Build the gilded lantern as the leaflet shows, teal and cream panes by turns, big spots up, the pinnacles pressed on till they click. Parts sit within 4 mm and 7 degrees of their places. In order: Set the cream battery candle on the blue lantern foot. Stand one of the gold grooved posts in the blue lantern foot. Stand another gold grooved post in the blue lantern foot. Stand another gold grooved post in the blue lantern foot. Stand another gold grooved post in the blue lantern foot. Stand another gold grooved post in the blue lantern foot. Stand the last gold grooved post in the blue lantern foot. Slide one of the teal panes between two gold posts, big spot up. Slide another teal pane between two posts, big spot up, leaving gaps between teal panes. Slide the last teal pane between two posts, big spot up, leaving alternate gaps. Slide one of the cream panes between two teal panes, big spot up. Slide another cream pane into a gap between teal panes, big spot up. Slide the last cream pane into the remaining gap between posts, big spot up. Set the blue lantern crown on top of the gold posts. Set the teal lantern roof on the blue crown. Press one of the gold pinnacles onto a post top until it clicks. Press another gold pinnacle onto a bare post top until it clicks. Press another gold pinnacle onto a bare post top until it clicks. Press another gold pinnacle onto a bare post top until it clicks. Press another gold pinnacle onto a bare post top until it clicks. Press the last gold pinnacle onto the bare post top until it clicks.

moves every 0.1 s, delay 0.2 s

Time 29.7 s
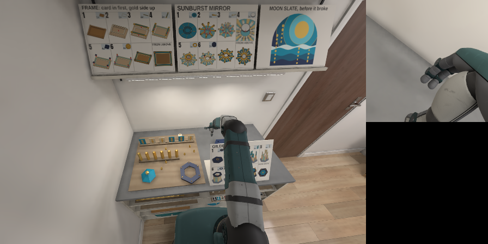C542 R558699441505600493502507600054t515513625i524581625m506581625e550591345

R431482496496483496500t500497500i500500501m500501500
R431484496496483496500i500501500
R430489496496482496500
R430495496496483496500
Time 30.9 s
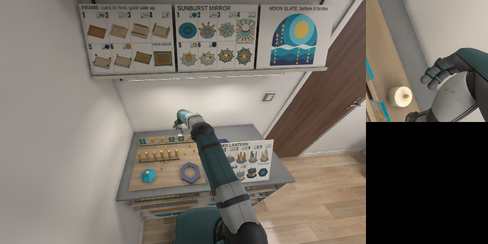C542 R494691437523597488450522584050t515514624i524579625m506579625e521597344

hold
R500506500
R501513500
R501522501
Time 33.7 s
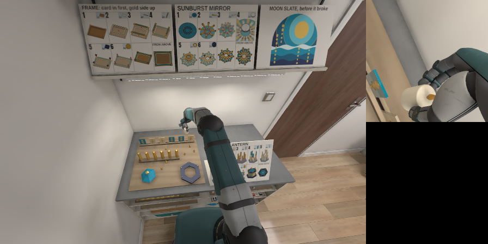C542 R513681432522597487459521589032t515523624i524570626m506571625e532579339

R567514483499511500500t502520495
R567518483500511500500m500491497
R567520483500511500500t502522494i498489497m500490497
R567521484500511500500t502524493i498488497m500489497
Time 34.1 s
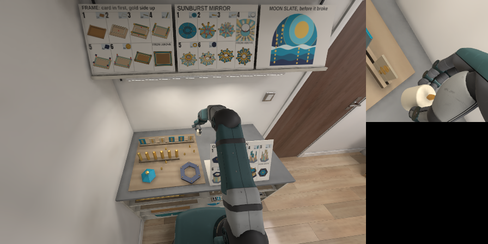C542 R540684425519597483474522594032t515524624i524570625m506570625e544573337

R567521484499512500500
R565521484500512500500
R560519484500511500500
R553517486500509500500
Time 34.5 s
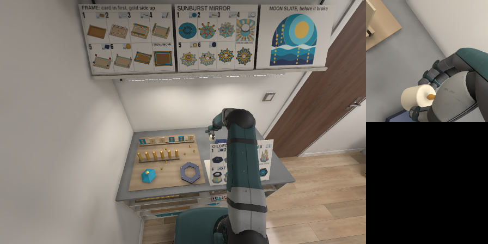C542 R567693418516597479490522597031t515524624i524570625m506570625e557576337

R539512490500506500500t502522494
R524507494500504500500
R511503497
Rt502521494i498489497m499490496
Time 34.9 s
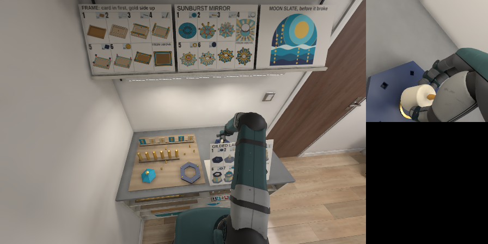C542 R586699412513597477502522597031t515524624i524570625m507570625e565579337

hold
R501499500t502520495
R501499500500500500500t502521495
Rt502522494i499488497m500490497
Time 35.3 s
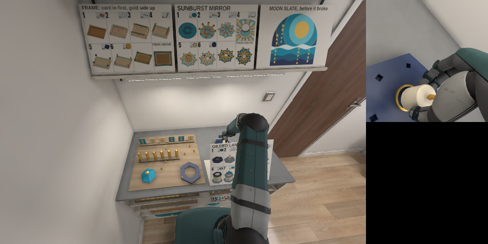C542 R587700412513596477503523597031t515524624i523570625m506570625e565579337

R500502500501501500500
R500504500503502500500
R500506500504503500500
R500507500504503500500
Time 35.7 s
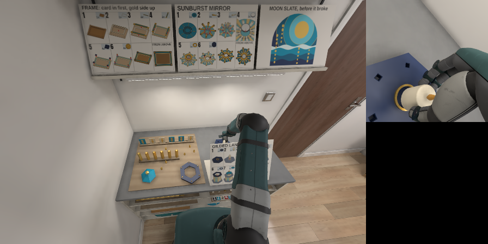C542 R588700412513597478504521598031t515524624i524570625m506570625e566579337

R500508500503502500500
R500507500t502521495i499489498
R500505500
R500504500
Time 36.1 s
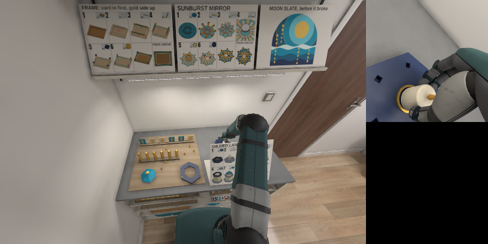C542 R588703412512598483507517598031t515524624i524570625m506570625e566580337

Rt502519495i498489497m500491497
Rt501517495i498490497
Rt501515496i498491497m500492497
R500500500t501514497i499492498m500493498
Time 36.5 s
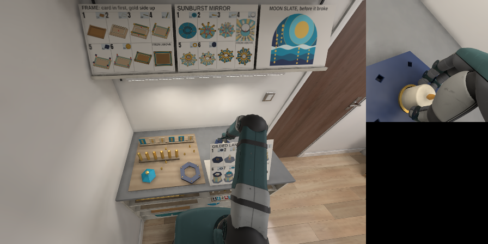C542 R588705412512598483507517598032t515524624i524570626m506570625e566581338

Rt501518496i499490498m500492497
Rt502527491i498486496m500487495
R500500501t503531489i498484495m500485494
R500501502t503532489i498483495m500484494
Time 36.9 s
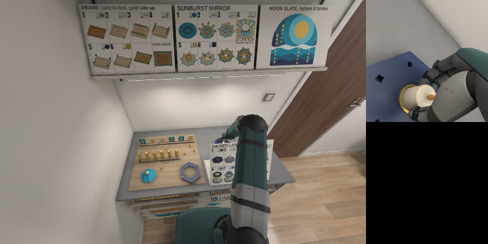C542 R588705412512598483507517598032t515524624i524570625m506570625e566581338

R499501503
R499500504
R499500506
R499500507500500500500
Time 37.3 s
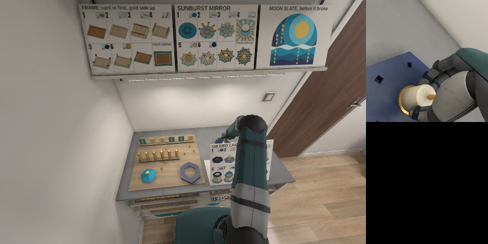C542 R588705413512598483507517598031t515524624i524569625m506569625e566582338

R499500508
R500500500
Ri498487496m500488495
Rt504535488
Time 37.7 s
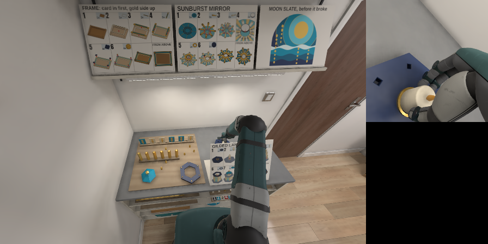C542 R588705414512598482507517598031t515522624i524567625m506568625e566582339

hold
hold
hold
R499501499
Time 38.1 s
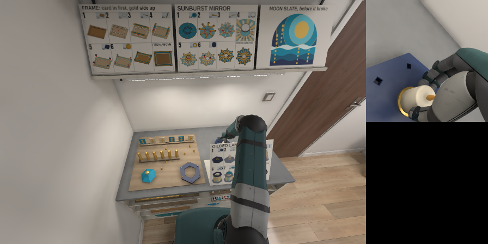C542 R588705414512598482507517598031t515523624i524568625m507568625e566582338

R500501497t502526492i499489497m499490496
Rt501509498i500496499m500496499
Rt500498500i500501500m500501500
Rt500496500i499502500m500502500
Rt500495500i499504500m500504500
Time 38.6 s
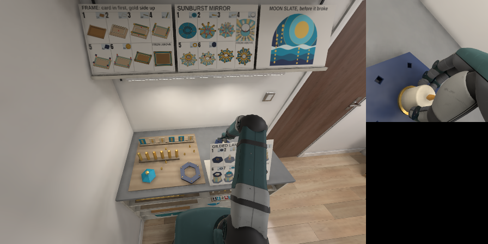C542 R588705413512598483507517598032t515523624i524569625m506570625e566582338

Rt500492500i500509500m500509500
Rt500494500m500507500
Rt500497500i500505500
hold
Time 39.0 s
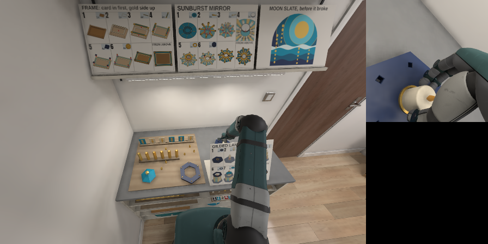C542 R588705413512598482507517598045t515516624i524575625m506576625e566582338

Rt500501500
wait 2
R500496500
R499492500
R498485499
R495479499499498499500t500505500i500495500m500496500
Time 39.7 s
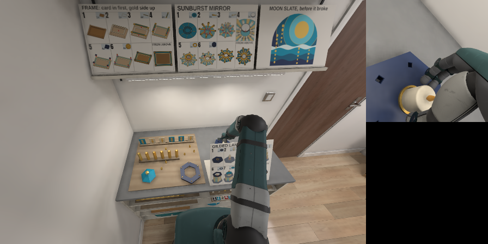C542 R588704413512598483507517598049t515515624i524578625m506578625e566581337

R486475498497492498500
R474475495495485496500t500505500m500496500
R458478491492476494500i500499500m500499500
R445481489490469493500t501513498i500494499m500495499
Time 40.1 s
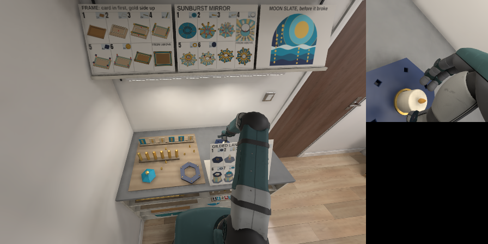C542 R583695412515597481500519598041t515519624i523574625m506575625e562573334

R437485487489464492500t500505499i500498500m500498500
R434487485489461491500t501514497i499492499m500492499
R432488485489459492500t500495501i500502501m500501501
R431489484489458492500
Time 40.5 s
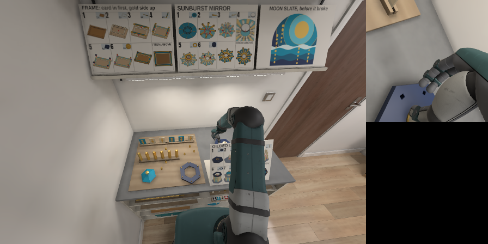C542 R562687407535591480460534585029t516527623i523570625m506572624e549566332

R432491484489458492500t499491502
R433491483490458493500
R433491483491458494500
R433491482491457494500
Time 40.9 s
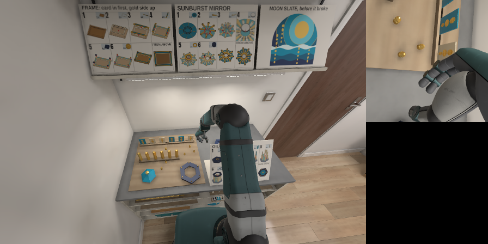C542 R535683401554584495425551542035t515522624i523572626m506572625e535564330

R434492483491457494500
R435493483490457495500
R436494483491458495500
R436495483491458496500
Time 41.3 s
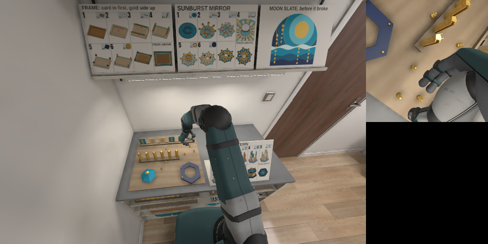C542 R507679395557580520421560484036t515521625i523572626m506572625e520565327

R437497483490458496500
R438499484490459497500
R438502485490460497500
R439503486490461498500
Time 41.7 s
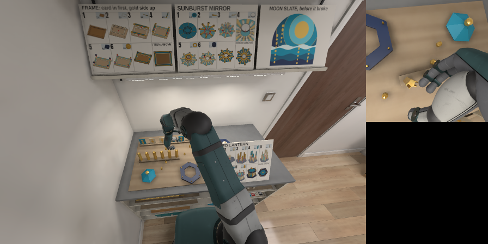C542 R480677389543581540451558435036t515521625i523572626m506572625e505571325

R446504488491465498500
R455505490492470499500
R468504493494479499500
R480502496496488500500
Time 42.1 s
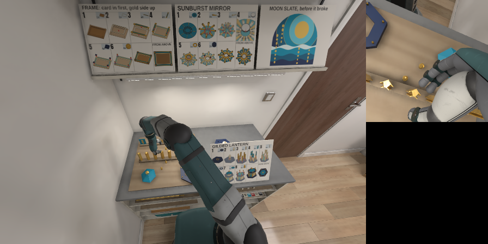C542 R455678383522587545495547412036t515521625i523572626m506572625e492584323

R492501498498495500500
hold
hold
hold
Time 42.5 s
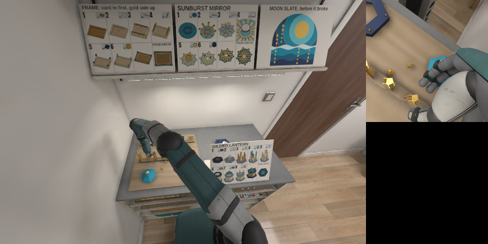C542 R447679381515589543510542410036t515521625i523572626m506572625e489589323

hold
hold
R500499501
hold
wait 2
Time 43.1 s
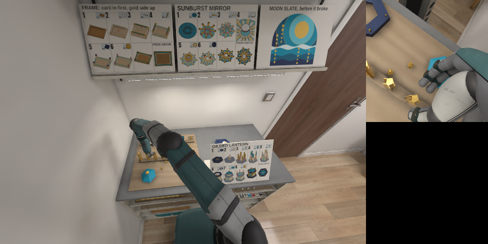C542 R447679382515589544510543410036t515521625i523572626m506572625e489589323

R501504500501499501500
R502510501
R502518501501499502500
R501525501501499502500
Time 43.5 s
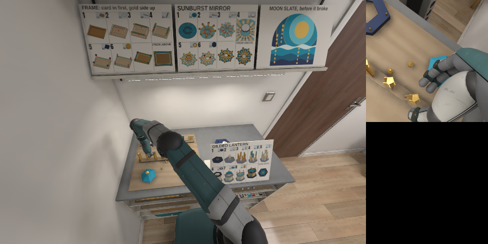C542 R447681382514589544510543410036t515521625i523572626m506572625e489589323

R501526500
R501523500501500501500t500506500i500494500m500495500
R500517500
R500510500t500506500i500494500m500495500
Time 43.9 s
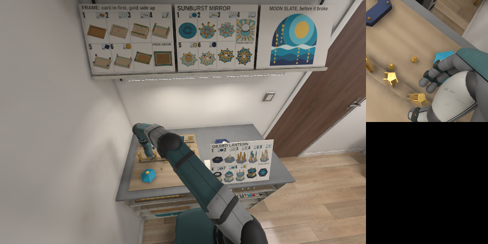C542 R447691382512588546510545411035t515522625i523571626m506572625e488593324

R500505500t500505500i500495500m500495500
Rt500502499i500498499m500499499
Rt501508498i500495499m500496499
Rt500502500i500498500m500499500
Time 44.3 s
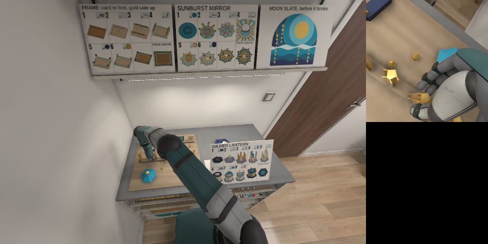C542 R447694382512588546510545411021t515529625i523564626m506565625e488595325

Rt500506498i500496499m500496499
Rt499501501i500498501m500496501
Rt500502500i500498500m500498500
Rt501508498i499496499m500497499
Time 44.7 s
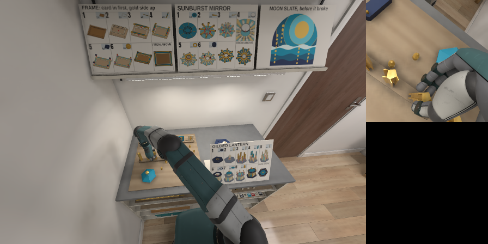C542 R447694382512588546510545411013t515534623i523561625m506563625e488595325

Rt501510497m500496498
Rt500506498i500498499m500497498
Rt500507498i500497499m500495498
hold
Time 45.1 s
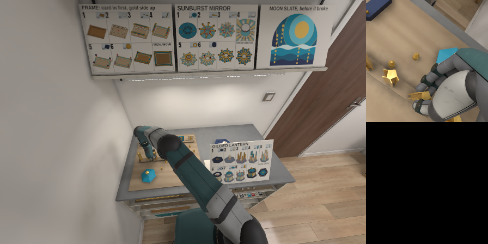C542 R447694382512588546510545411011t516535623i523560625m506563625e488595325

Rt501508498i499495499m500493498
hold
hold
hold
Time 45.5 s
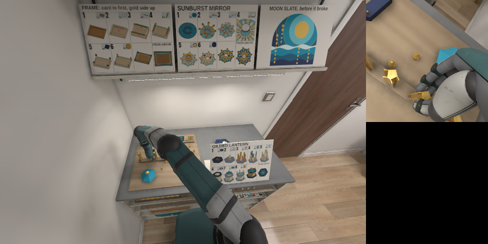C542 R447694382512588546510545411010t515535623i523559625m507562625e488595325

R500497499t500507498i500497499m499494498
R499494498t500506498m499495498
R498492496
R498493494t501505498i499498499
R498494493t501504499
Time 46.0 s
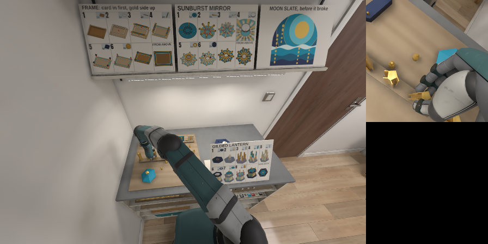C542 R447692382512588546510545411010t515536623i524558625m506562625e488593324

R498496492500500499500t501506499i499497499
R498498490t501509497i499494498m500496498
R497500488t501510497
R496500488500501499500t501511497i499492498m500495499
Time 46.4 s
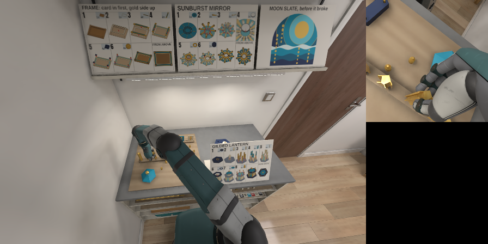C542 R447690379512588546510545411008t515537623i524559625m506560624e488590323

R497500488t501509497
R498497492t501509497m500495499
R500493495t501511496i498491497m500494498
R500485498
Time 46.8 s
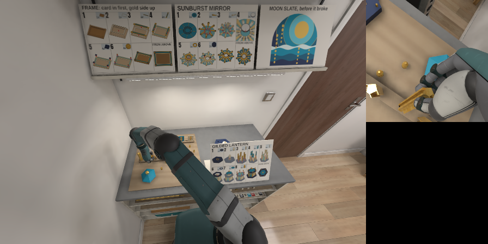C542 R445690374514588546510545411005t515539623i524558625m506558624e487588320

R501479499500501500500t501512496i498491497
R504480500500503500500
R508482502501506500500
R514475504502511499500t502513495m500494497
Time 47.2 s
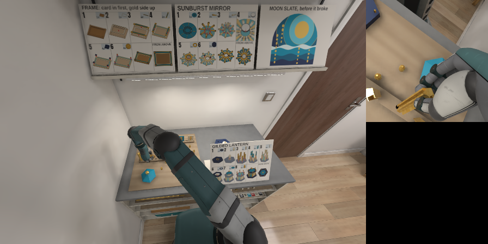C542 R445684373514588546509545411004t515538623i524557625m506558624e488583319

R522465506503517499500i498491496
R531460508505524499500
R538461510506530498500
R544468512506536498500
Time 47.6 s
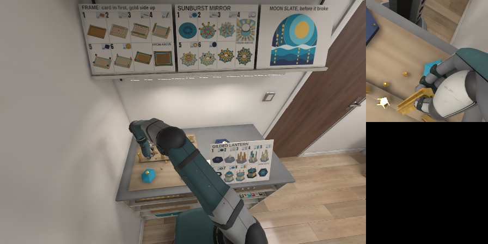C542 R453672375524586546492549413004t515539623i524557625m506558624e495573318

R548476513506540498500
R551481514506542498500
R551483514506543498500
R551484515506544498500
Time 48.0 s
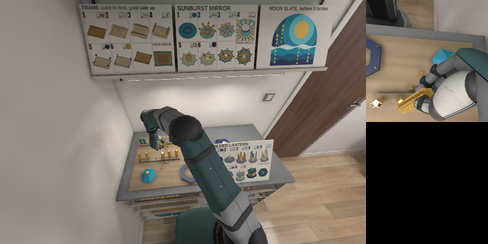C542 R473659379548581534452557433004t515539623i524557625m506558624e507562318

R551484514505543499500
R551484515505543499500
R551483515505544499500
R551484515505544499500
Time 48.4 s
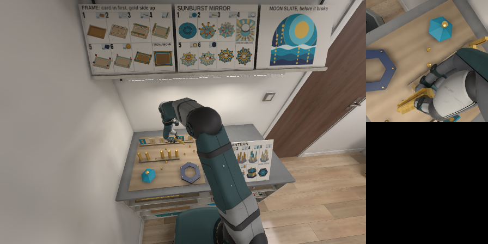C542 R495652384562578505424562479004t515539623i524557625m506558624e520556318

R552484515505544500500
R553484515504544500500
R553484514504543500500
R553487514504543500500
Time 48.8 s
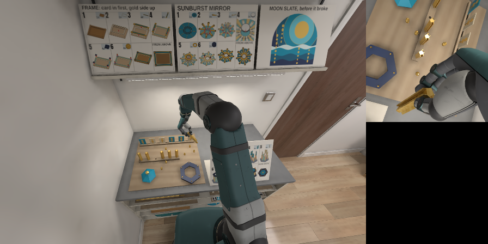C542 R517645390555579471429562533004t515539623i524557625m506558624e532553319

R553490514504544500500
R555499513504544501500
R555508513505543501500
R556518512505543501500
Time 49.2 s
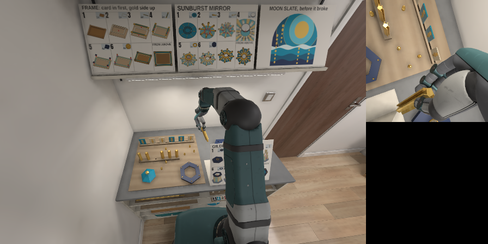C542 R539641394527581448464559572004t515539623i524557625m506558624e543552319

R556526511505544501500
R557530511505543502500
R557532510505543502500
R558533509505543502500
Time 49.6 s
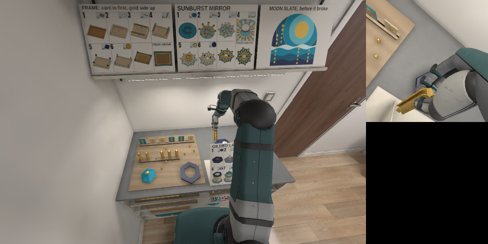C542 R563651400487585449521553582004t515539623i524557625m506558624e554556322

R558533509506543502500
R558533509506543503500
R557535509507542503500
R555538508507540503500i498490496
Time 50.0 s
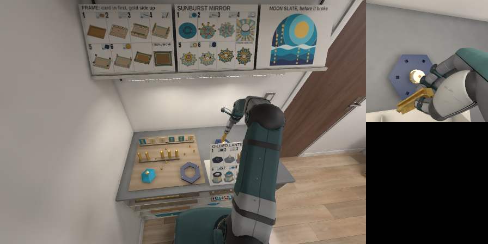C542 R583662404460587470560549563004t515539623i524557625m506558624e566563325

R551540507507537503500
R544541506506532503500
R535538505505525502500
R523529503503517501500
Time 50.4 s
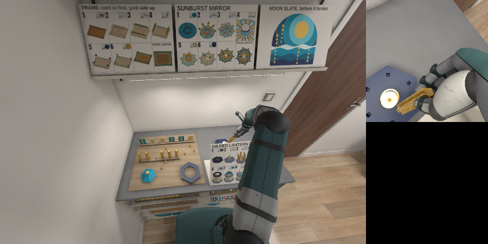C542 R605678409448586504584549525004t515539623i524557625m506558624e576574329

R513518501502510501500
R506508501
R503503500
hold
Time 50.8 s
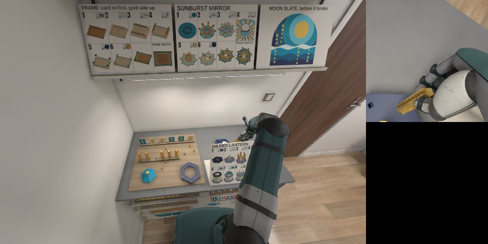C542 R614688410449584519586551508004t515539623i524557625m506558624e580580331

hold
hold
hold
R499500500
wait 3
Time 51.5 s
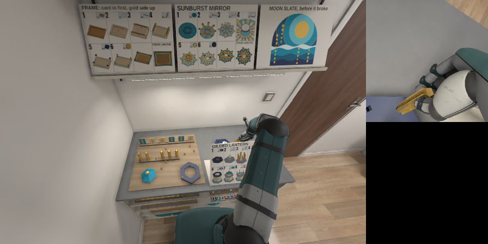C542 R614689410449584519586550508004t515539623i524557625m506558624e581580331

R500502499500501500500
R501505499500502500500
R502508499500502501500
R502509499500502501500
R501509499
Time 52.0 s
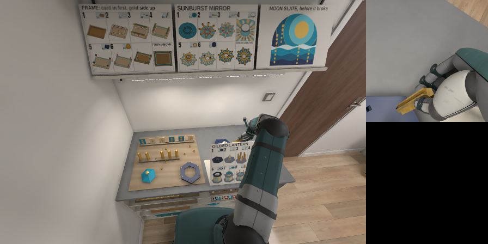C542 R615690410449584520586551507004t515539623i524557625m506558624e581581331

R500508500t503513496i497489496
R499507501
R498506501
hold
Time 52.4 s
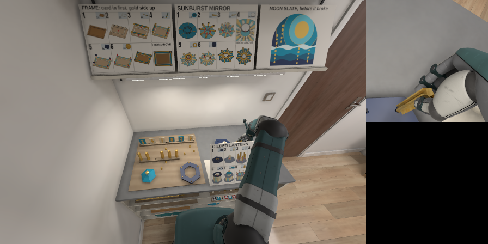C542 R615694410449584521586551505004t515538623i524557625m506558624e582584332

R499502499500500500500
hold
hold
R497500500t502511496i499492497m500496499
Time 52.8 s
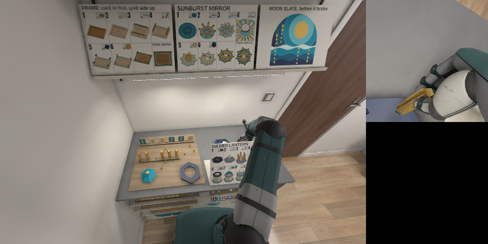C542 R615694410449584521586551505004t515538624i523556625m506557624e581584332

R495498501t501504499i499497499m500499500
R492496502500501500500t500499500i500501500m500501500
R490496503501501500500t500497500i500503500m500503500
R488496503t500496500i500505500m500505500
